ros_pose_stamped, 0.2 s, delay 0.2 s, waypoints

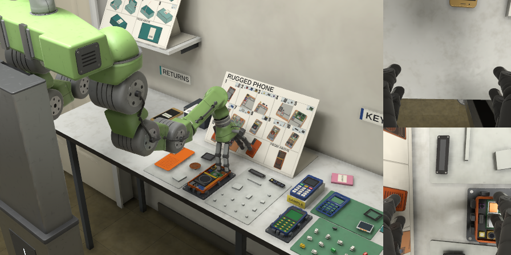R 613 -166 46, 13 -25 -96, -99 -4 -13, 126, tips 18 -74 146, 18 74 147, -18 75 146, -18 -74 147. L 531 357 164, 0 0 -100, 0 -100 0, 126, tips 18 74 147, 18 -74 147, -18 -74 147, -18 74 147. Base. Camera -617 -1088 1077, 63 59 -50, 66 -75 -3
right_pose: {position: {x: 0.6127, y: -0.1657, z: 0.0463}, orientation: {x: 0.708, y: -0.691, z: 0.138, w: 0.045}}
right_gripper: {position: 0.1261}
right_thumb: {thumb_x: 0.0184, thumb_y: -0.0742, thumb_z: 0.1463}
right_index: {index_x: 0.0184, index_y: 0.0740, index_z: 0.1466}
right_middle: {middle_x: -0.0184, middle_y: 0.0751, middle_z: 0.1463}
right_ring: {ring_x: -0.0184, ring_y: -0.0743, ring_z: 0.1470}
left_pose: {position: {x: 0.5309, y: 0.3571, z: 0.1642}, orientation: {x: 1.000, y: 0.000, z: -0.001, w: 0.000}}
left_gripper: {position: 0.1261}
left_thumb: {thumb_x: 0.0184, thumb_y: 0.0740, thumb_z: 0.1466}
left_index: {index_x: 0.0184, index_y: -0.0741, index_z: 0.1465}
left_middle: {middle_x: -0.0184, middle_y: -0.0741, middle_z: 0.1465}
left_ring: {ring_x: -0.0184, ring_y: 0.0741, ring_z: 0.1465}
base: {forward: 0.0000, left: 0.0000, turn_left: 0.000}

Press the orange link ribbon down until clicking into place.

right_pose: {position: {x: 0.6071, y: -0.1654, z: 0.0423}, orientation: {x: 0.706, y: -0.693, z: 0.138, w: 0.044}}
right_thumb: {thumb_x: 0.0184, thumb_y: -0.0741, thumb_z: 0.1470}
right_index: {index_x: 0.0184, index_y: 0.0738, index_z: 0.1471}
right_middle: {middle_x: -0.0184, middle_y: 0.0730, middle_z: 0.1470}
right_ring: {ring_x: -0.0184, ring_y: -0.0742, ring_z: 0.1471}
left_pose: {position: {x: 0.5310, y: 0.3569, z: 0.1646}, orientation: {x: 1.000, y: 0.000, z: -0.001, w: -0.001}}
base: {forward: -0.0001, left: 0.0000, turn_left: 0.001}
